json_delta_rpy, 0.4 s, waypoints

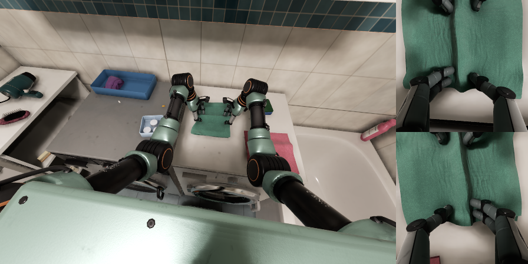R 615 -69 873, 7 32 -94, 100 -2 7, 34, tips 0 -26 145, 12 23 147, -12 28 146. L 610 69 873, 6 -33 -94, -100 2 -7, 31, tips 0 24 146, 12 -22 147, -12 -27 147. Base. Head 9 57. Camera 121 10 1483, 53 8 -84, 15 -99 0

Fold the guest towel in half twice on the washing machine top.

{"right": {"position": {"x": -1.2, "y": -0.3, "z": -5.6}, "rotation": {"roll": 0.0, "pitch": -0.3, "yaw": 0.0}, "grip": 0.11, "thumb": {"thumb_x": 0.0, "thumb_y": 16.1, "thumb_z": -3.5}, "index": {"index_x": 0.0, "index_y": -12.8, "index_z": -2.5}, "middle": {"middle_x": 0.0, "middle_y": -11.1, "middle_z": -1.6}}, "left": {"position": {"x": -1.1, "y": 1.1, "z": -4.2}, "rotation": {"roll": 0.0, "pitch": -0.4, "yaw": 0.0}, "grip": 0.01, "thumb": {"thumb_x": 0.0, "thumb_y": -21.8, "thumb_z": -6.8}, "index": {"index_x": 0.0, "index_y": 17.6, "index_z": -4.9}, "middle": {"middle_x": 0.0, "middle_y": 17.7, "middle_z": -4.5}}, "head": {"pan": -0.1, "tilt": 0.0}}
